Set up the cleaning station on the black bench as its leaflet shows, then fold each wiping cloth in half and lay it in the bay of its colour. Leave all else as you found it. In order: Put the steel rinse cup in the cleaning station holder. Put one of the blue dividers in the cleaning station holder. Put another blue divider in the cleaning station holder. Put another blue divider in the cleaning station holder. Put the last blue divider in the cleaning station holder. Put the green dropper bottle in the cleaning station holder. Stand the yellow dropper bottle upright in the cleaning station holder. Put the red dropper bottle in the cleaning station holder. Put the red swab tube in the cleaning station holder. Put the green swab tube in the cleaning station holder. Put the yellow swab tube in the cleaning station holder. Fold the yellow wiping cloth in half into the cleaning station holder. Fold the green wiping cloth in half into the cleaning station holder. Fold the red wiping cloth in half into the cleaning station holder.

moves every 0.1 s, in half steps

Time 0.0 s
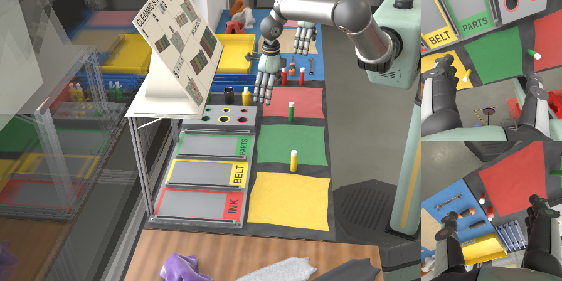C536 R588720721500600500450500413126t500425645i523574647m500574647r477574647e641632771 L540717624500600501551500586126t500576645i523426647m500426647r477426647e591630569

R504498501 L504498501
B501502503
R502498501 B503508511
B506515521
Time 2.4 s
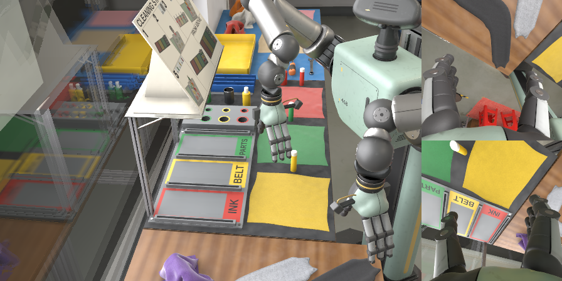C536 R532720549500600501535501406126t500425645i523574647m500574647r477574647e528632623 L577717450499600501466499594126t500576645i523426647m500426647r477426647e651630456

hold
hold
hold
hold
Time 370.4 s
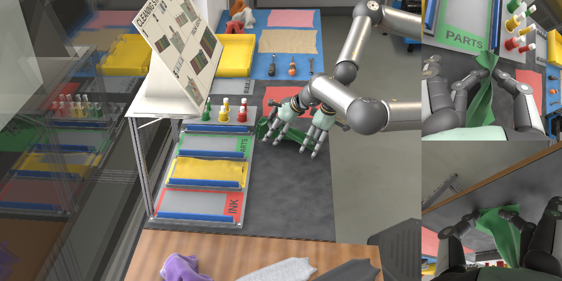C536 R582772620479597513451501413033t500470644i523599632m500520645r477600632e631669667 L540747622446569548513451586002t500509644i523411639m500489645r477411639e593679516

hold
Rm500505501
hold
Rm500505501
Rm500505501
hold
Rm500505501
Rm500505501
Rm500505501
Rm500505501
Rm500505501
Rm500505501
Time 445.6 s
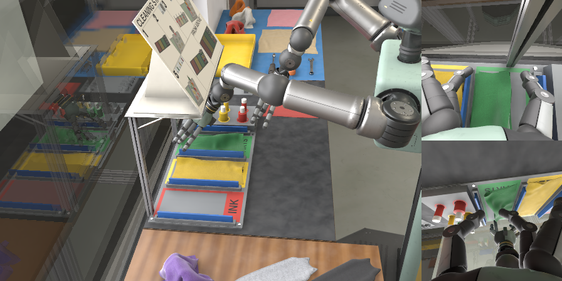C536 R530742626454589500486493401025t500478645i523603629m500520647r477601631e597649684 L458758622432573497514516598089t500565645i523398629m500458649r477399631e538681561

Lm500506500
Lm500506500
Lm500506500
Lm500506500
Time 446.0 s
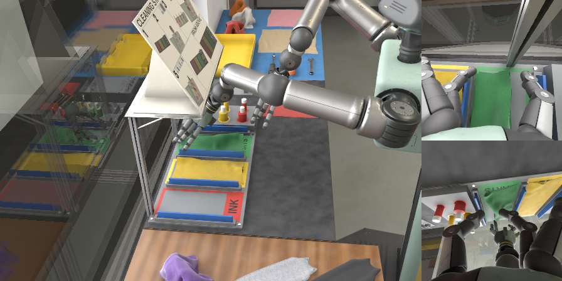C536 R530742626454589500486493401025t500478645i523603629m500520647r477601631e597649684 L458758622432573497514516598082t500565645i523398629m500465649r477399630e538681561

Lm500506500
Lm500506499
Lm500506499
L501504498m500506499
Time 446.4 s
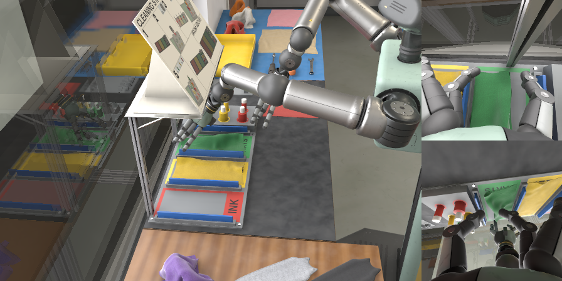C536 R530742626454589500486493401025t500478645i523603629m500520647r477601631e597649684 L458758622432573497514516598075t500565645i523398629m500472648r477399630e538681561

L501508498m500505499
L499514498m500505499
L499518498m500504500
L499520498502502501500m500504500
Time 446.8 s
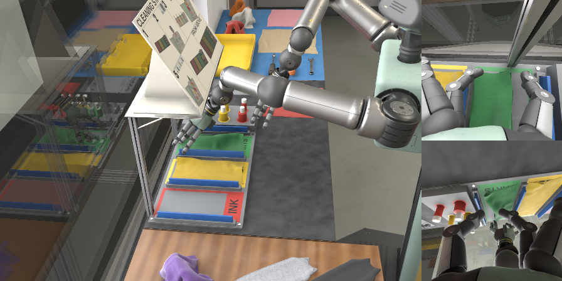C536 R530742626454589500486493401025t500478645i523603629m500520647r477601631e597649684 L457761622432573497514516598070t500565645i523398629m500478647r477399630e538683562

L498518499m500504500
L499512498m500504499
L501508498m500504499
Lm500504499
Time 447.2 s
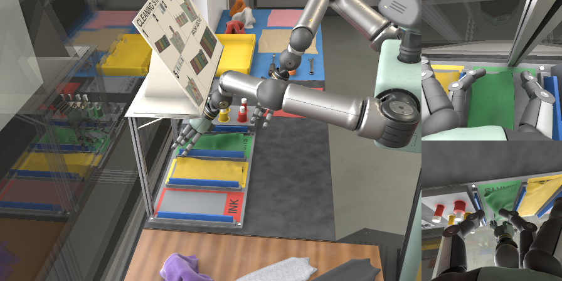C536 R530742626454589500486493401025t500478645i523603629m500520647r477601631e597649684 L457764622432573498514516598065t500565645i523398629m500482647r477399630e538685561

hold
Lm500502500
hold
hold
L499500498
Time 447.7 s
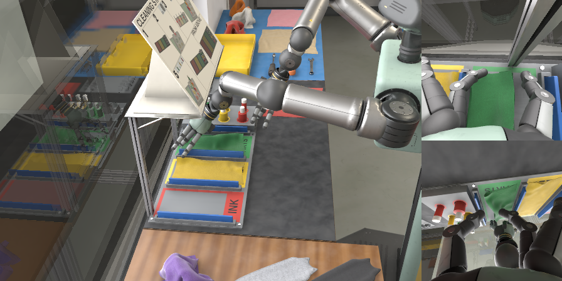C536 R530742626454589500486493401025t500478645i523603629m500520647r477601631e597649684 L457765622432573498515515598062t500565645i523398629m500485647r477399630e538686561

L497502497500498500500
L499502498
hold
hold
Lt500494501
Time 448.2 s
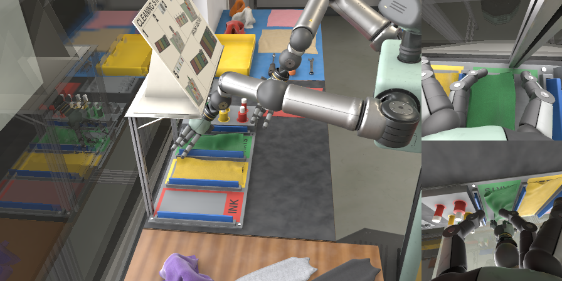C536 R530742626454589500486493401025t500478645i523603629m500520647r477601631e597649684 L456765622432573498514516598062t500565645i523398629m500485647r477398630e538686562

L502498499t500491502
Lt500491502
Lt500490501
Lt500490501
